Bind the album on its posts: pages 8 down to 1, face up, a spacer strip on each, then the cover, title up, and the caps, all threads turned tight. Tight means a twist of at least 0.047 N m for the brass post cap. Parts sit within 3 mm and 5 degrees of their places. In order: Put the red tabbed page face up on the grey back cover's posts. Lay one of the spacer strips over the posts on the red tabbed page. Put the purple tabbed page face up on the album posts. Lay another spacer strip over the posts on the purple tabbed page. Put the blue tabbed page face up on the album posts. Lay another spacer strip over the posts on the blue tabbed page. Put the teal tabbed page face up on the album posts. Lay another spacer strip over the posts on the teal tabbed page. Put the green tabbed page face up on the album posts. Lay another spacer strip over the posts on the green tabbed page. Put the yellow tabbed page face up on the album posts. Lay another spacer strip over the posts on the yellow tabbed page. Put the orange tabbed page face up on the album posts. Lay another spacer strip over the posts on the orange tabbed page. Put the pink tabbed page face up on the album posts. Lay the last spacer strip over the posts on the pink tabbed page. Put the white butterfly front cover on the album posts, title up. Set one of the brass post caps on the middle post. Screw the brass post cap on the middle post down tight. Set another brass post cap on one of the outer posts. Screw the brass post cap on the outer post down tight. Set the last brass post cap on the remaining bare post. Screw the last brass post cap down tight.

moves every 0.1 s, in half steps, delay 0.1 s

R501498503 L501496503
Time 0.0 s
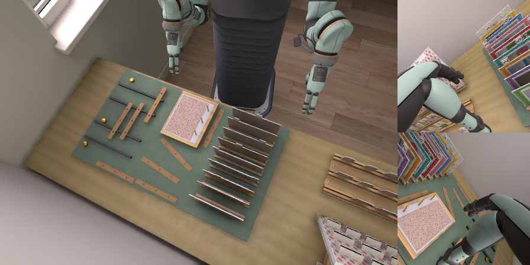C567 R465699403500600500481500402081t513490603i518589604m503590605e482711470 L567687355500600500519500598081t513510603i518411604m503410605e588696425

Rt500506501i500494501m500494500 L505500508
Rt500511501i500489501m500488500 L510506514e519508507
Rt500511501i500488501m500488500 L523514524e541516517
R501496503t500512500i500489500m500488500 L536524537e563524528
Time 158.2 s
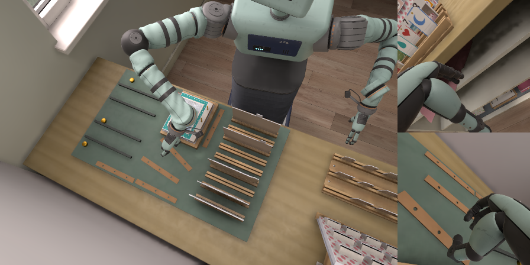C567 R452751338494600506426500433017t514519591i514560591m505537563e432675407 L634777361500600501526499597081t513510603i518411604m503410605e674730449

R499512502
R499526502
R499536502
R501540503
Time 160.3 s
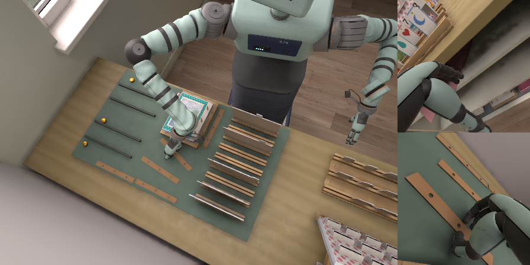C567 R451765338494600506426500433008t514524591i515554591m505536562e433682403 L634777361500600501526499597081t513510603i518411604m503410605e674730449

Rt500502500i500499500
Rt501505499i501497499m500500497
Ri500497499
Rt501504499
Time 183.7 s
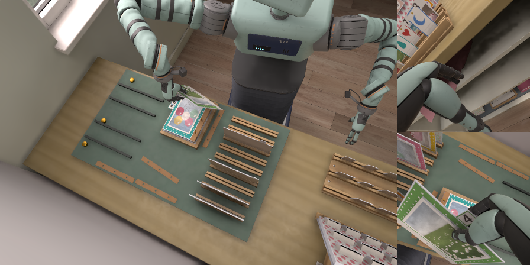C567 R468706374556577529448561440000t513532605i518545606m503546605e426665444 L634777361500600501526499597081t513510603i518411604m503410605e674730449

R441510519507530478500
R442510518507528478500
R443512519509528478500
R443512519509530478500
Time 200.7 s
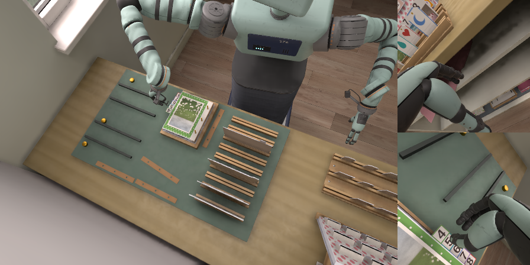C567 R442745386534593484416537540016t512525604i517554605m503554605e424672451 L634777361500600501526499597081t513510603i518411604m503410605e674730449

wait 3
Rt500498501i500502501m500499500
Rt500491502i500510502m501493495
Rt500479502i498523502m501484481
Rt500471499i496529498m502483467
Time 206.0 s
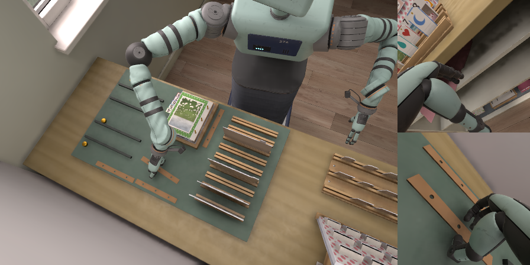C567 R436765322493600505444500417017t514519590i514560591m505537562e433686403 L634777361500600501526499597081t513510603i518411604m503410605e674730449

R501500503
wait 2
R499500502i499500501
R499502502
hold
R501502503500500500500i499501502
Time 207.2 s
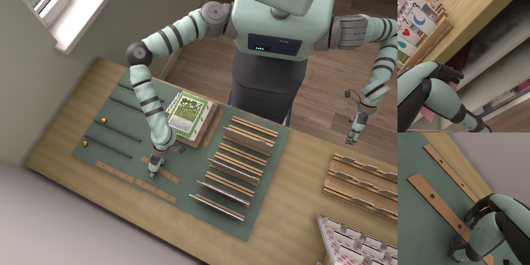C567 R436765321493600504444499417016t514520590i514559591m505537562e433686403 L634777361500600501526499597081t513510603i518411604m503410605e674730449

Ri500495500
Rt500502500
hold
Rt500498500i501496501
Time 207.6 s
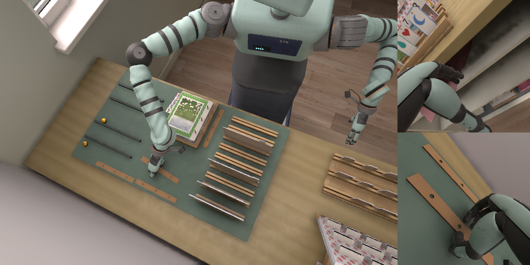C567 R435765321493600504445500417010t515524590i514556591m505537562e433686403 L634777361500600501526499597081t513510603i518411604m503410605e674730449

Rt500497500i501496501
hold
Ri500495500
hold
Ri500496500
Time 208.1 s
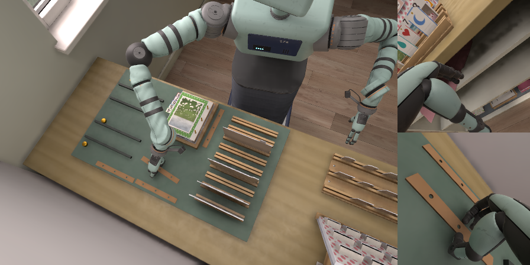C567 R435765321493600504444500417010t514522590i515552591m505537562e433686403 L634777361500600501526499597081t513510603i518411604m503410605e674730449

Ri500498501
Rt500502500i500499500m500500499
Rt500504499i500497499m500500497
hold
Rt500503499m500500497
Rm500500497
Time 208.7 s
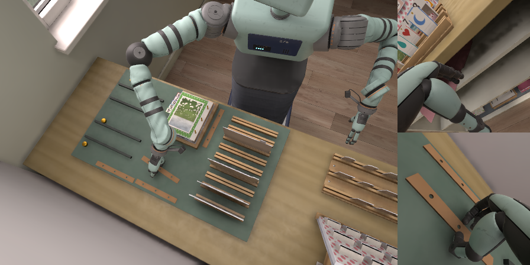C567 R436765322493600505445500417008t514523590i515552591m505537560e433686403 L634777361500600501526499597081t513510603i518411604m503410605e674730449

Ri501496499
Rm500500497
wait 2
Rm500501498
hold
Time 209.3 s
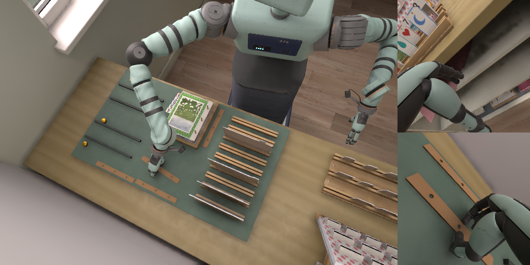C567 R436765322493600505445500417008t515524591i515552591m505537555e433686403 L634777361500600501526499597081t513510603i518411604m503410605e674730449

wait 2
R499498502
R501490503
R502480504500502500500
R510468514500506500500
R523460527498512499500
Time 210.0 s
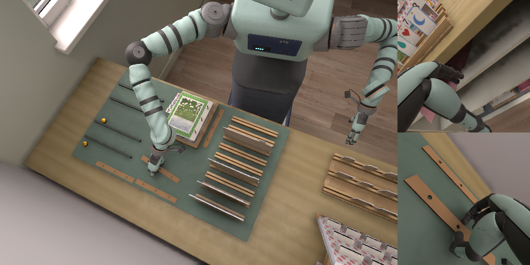C567 R436763322493600505444500417008t515524591i515552592m505538554e432685403 L634777361500600501526499597081t513510603i518411604m503410605e674730449

R537456542498522499500e499468509
R547458556498530499500e502464508
R555460563498536499500
R559460568498538499500
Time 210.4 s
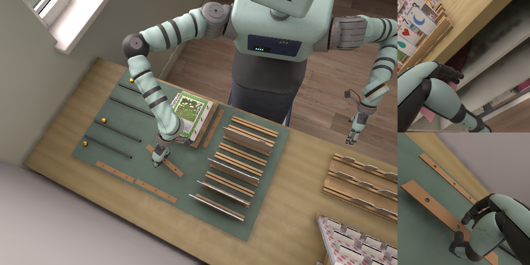C567 R443755330494600504432499427008t515524591i515552592m505538554e432678407 L634777361500600501526499597081t513510603i518411604m503410605e674730449

R556466568498538499500
R553468562500540500500
R549476554500540500500
R541482547498540499500
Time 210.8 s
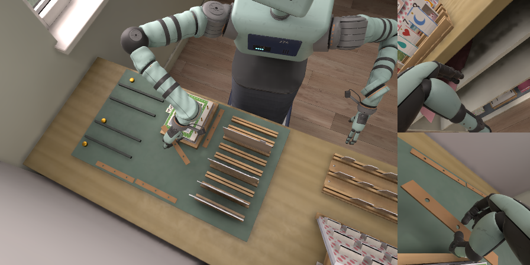C567 R455747344496600503414498449008t515524591i515552592m505538554e433672407 L634777361500600501526499597081t513510603i518411604m503410605e674730449

R534486543498540499500
R532488539498538499500
R531490536498538499500
R531490536498540499500
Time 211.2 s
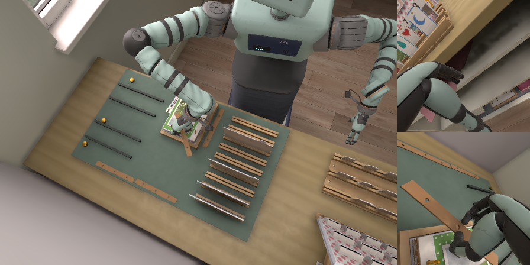C567 R463744353497600501403498477008t515524591i515552592m505538554e437670403 L634777361500600501526499597081t513510603i518411604m503410605e674730449

R531490536498540499500
R531490536498538499500
R531490536498538499500
R530490538499538497500
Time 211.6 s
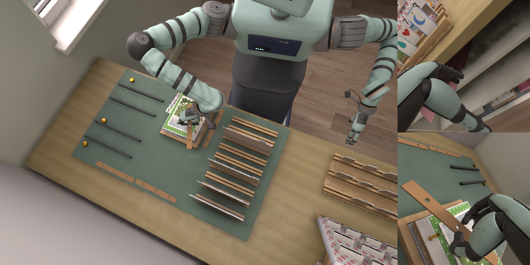C567 R470743361498600500400498506008t515524591i515552592m505538554e440669398 L634777361500600501526499597081t513510603i518411604m503410605e674730449

R528492534498536499500
R525496532498534499500
R522500526498528499500
R516504520500520500500
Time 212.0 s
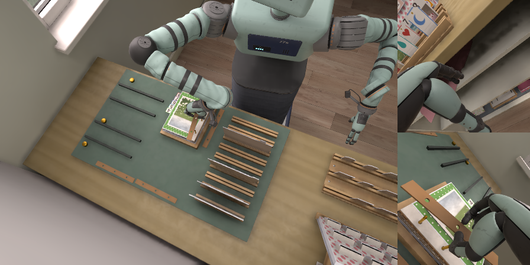C567 R477741369499600499406499534008t515524591i515552592m505538554e442671395 L634777361500600501526499597081t513510603i518411604m503410605e674730449

R509504513500512500500
R503504507
hold
R499500502501500498500
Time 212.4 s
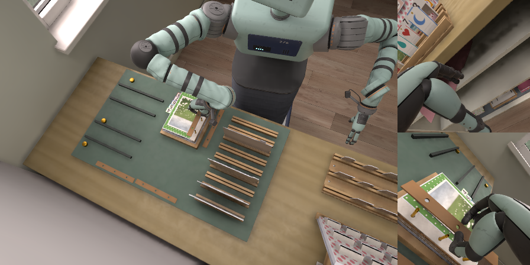C567 R479743371499600498410499543008t515524591i515552592m505538554e442674394 L634777361500600501526499597081t513510603i518411604m503410605e674730449

hold
hold
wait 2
R499498502
R497498501
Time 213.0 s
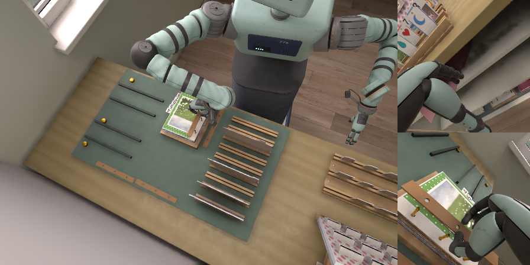C567 R479743371499600499410500543008t515524591i515552592m505538554e442674394 L634777361500600501526499597081t513510603i518411604m503410605e674730449

hold
hold
hold
R503502502497500501500
R509504501494502501500
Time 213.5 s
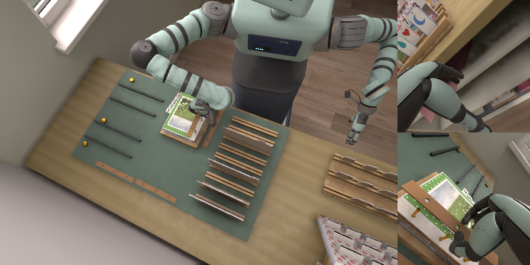C567 R479743371499600499410500543008t515524591i515552592m505538554e442674394 L634777361500600501526499597081t513510603i518411604m503410605e674730449

R513508499494502501500
R513510499494502501500
R508508498
R503504499
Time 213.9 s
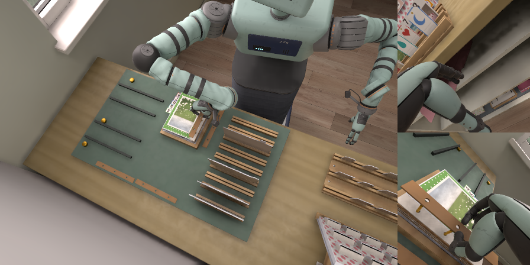C567 R481745370498600495410501544008t515524591i515552592m505538554e443676392 L634777361500600501526499597081t513510603i518411604m503410605e674730449

R499504502
R499506502
hold
R501500503
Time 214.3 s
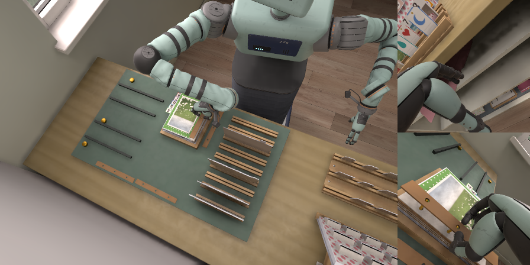C567 R482747370498600494410501544008t515524591i515552592m505538554e444678391 L634777361500600501526499597081t513510603i518411604m503410605e674730449

hold
hold
R499498502
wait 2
R498500503
R498502503
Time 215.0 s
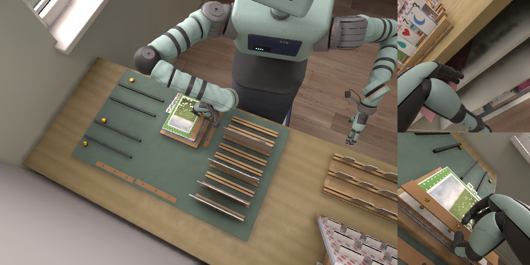C567 R482747370498600495410501544008t515524591i515552592m505538554e444678391 L634777361500600501526499597081t513510603i518411604m503410605e674730449

R499504502
R499506502
R499506502
R499506502
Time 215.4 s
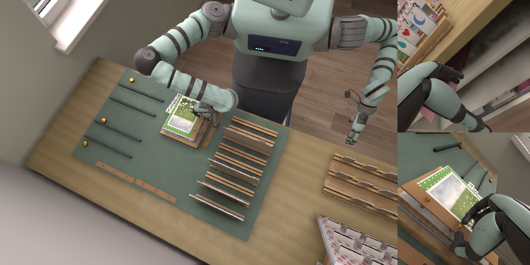C567 R482749370498600495410501544008t515524591i515552592m505538554e443679391 L634777361500600501526499597081t513510603i518411604m503410605e674730449

hold
hold
hold
R501498503
R501502503
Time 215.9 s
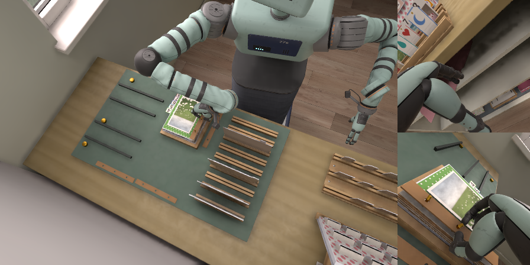C567 R482750370498600494410501544008t515524591i515552592m505538554e443679390 L634777361500600501526499597081t513510603i518411604m503410605e674730449

R499506502
R499508502
R499508502t500502499i500495498
R499506502
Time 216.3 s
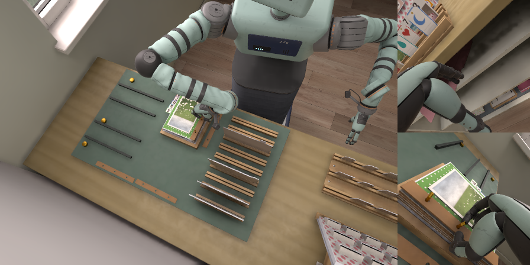C567 R482752370498600495410501544008t515524591i515552592m505538554e444681390 L634777361500600501526499597081t513510603i518411604m503410605e674730449

hold
hold
hold
Rt500501499i500498499
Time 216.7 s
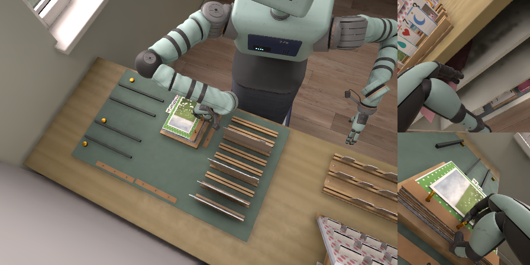C567 R482753370498600495410501544008t515524591i515552592m505538554e444681390 L634777361500600501526499597081t513510603i518411604m503410605e674730449

Rt500500499i500499500
Rt500499500i500501500
Rt500498500i500502500
Rt500497501i500503500
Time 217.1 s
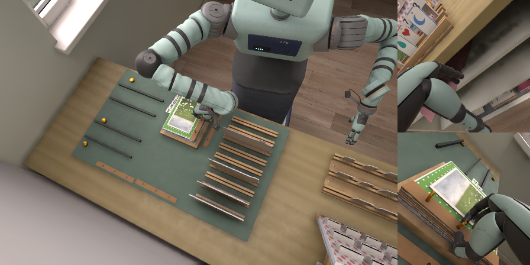C567 R482752370498600495410501544009t515523591i515552592m505538554e444681390 L634777361500600501526499597081t513510603i518411604m503410605e674730449

Rt499494501i499507500m500499503
Rt499497500m500499506
Rm500499506
Rm500500505
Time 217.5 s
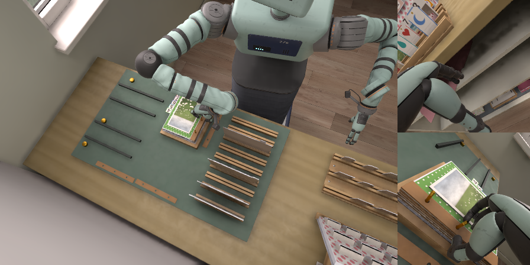C567 R482752370498600495410501544016t514519591i514558592m505536558e444681390 L634777361500600501526499597081t513510603i518411604m503410605e674730449

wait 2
Rm500500501
R501496503
R501490503
R499480502
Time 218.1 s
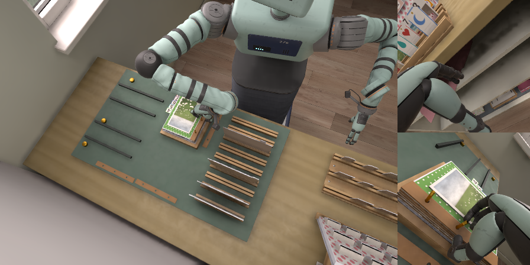C567 R482752370498600495410501544016t513519591i514559592m505536562e444681390 L634777361500600501526499597081t513510603i518411604m503410605e674730449

R499470502
R501464503
R501462503
R499466502
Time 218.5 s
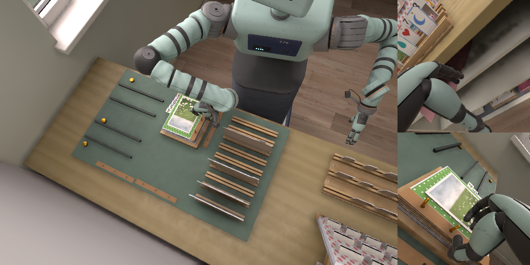C567 R482747370498600494410501544016t513519591i514559592m505536562e444677391 L634777361500600501526499597081t513510603i518411604m503410605e674730449

R499476502
R499486502
hold
hold
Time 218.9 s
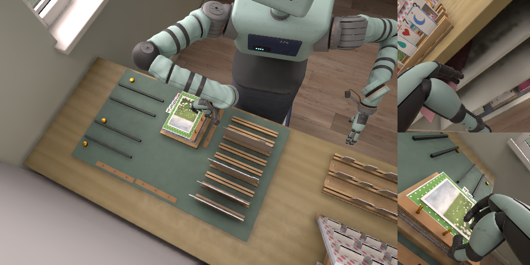C567 R482742370498600494410501544016t513519591i514559592m505536562e444674392 L634777361500600501526499597081t513510603i518411604m503410605e674730449

hold
Ri500501502m500500501
Rt501495506i500507508m500501510
Rt501485513i501518513m499509527
Rt500475512i502524510m498533539
Rt499476506i504519504m499550532
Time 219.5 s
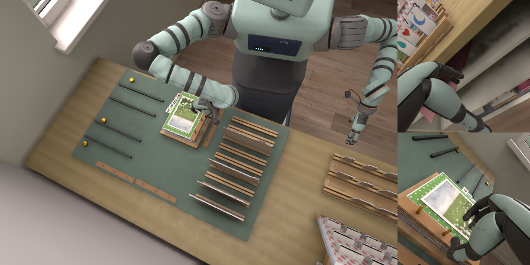C567 R482742370498600495410501544026t514514597i514568601m505537574e444674392 L634777361500600501526499597081t513510603i518411604m503410605e674730449

Rm500538516
Rt499493499i502505499m500523502
Rm500511499
hold
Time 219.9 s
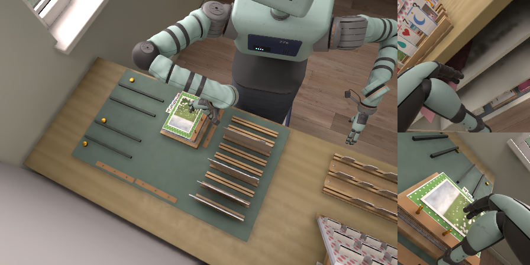C567 R482742370498600495410501544081t513490604i517587605m504583606e444674392 L634777361500600501526499597081t513510603i518411604m503410605e674730449

R499494497500498500500t500506501i500491501m500492500
R501492491500494500500t500512501i500485501m500488500
R502488478500488500500t500515501i500486501m500488500
R505480463500482500500t500513500i500489500m500489500
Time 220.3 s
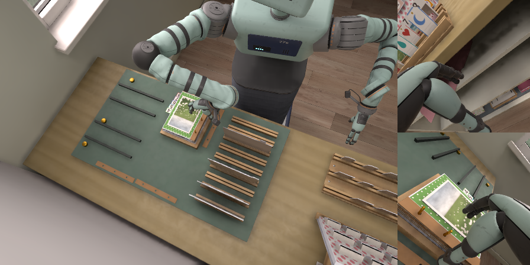C567 R482741369498600495409501543073t513495604i517580605m504581605e444673392 L634777361500600501526499597081t513510603i518411604m503410605e674730449

R507472448500474500500t500512500i500489500m500488500
R508466434499466502500t500513500i500489500m500488500
R508462427501462503500t500512500i500489500m500488500e528472485
R508460424502462501500t500511500i500495500m500490500e526476488
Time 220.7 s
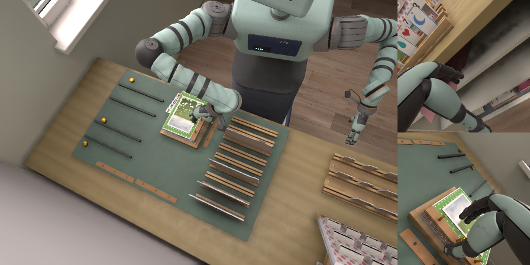C567 R483736357499600495403500525043t513511605i517566606m504567605e449667390 L634777361500600501526499597081t513510603i518411604m503410605e674730449

R509460423500462500500t500503500i500494500m500495500e523480491
R509460423499460502500t500503500m500497500
R509462423499460502500t500501500i500498500
R510462424500462500500t500506499i500496499m500497499
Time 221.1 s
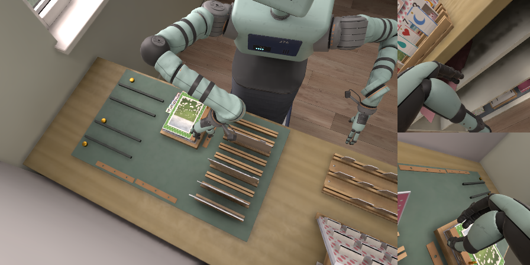C567 R485728340499600496400499495026t513519605i517558606m504558605e455662387 L634777361500600501526499597081t513510603i518411604m503410605e674730449

R510466428500462500500t500501500i500499500m500499500
R512470432497460501500t500501500
R514476436497460501500
R516480441500460500500
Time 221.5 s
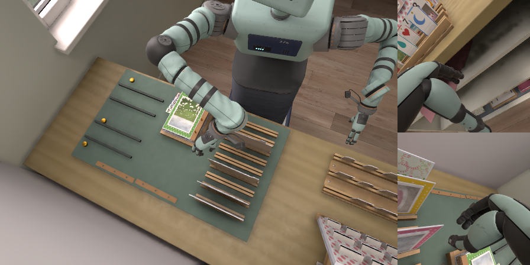C567 R488721323499600497406498466022t513522604i517556605m504556605e460660385 L634777361500600501526499597081t513510603i518411604m503410605e674730449

R519484443500460500500
R521486445498462499500
R520488446498462499500
R519488448499460502500
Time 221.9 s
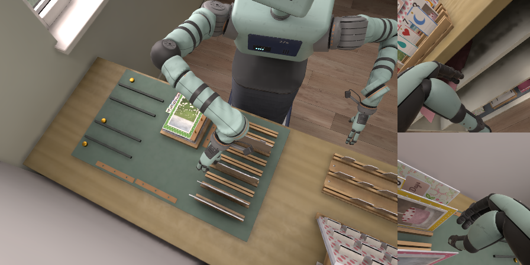C567 R492718310500600498420498440022t513522604i517556606m504557605e463662382 L634777361500600501526499597081t513510603i518411604m503410605e674730449

R520488446499460502500
R520488446500462500500
R518490452500466500500
R514490459498470499500
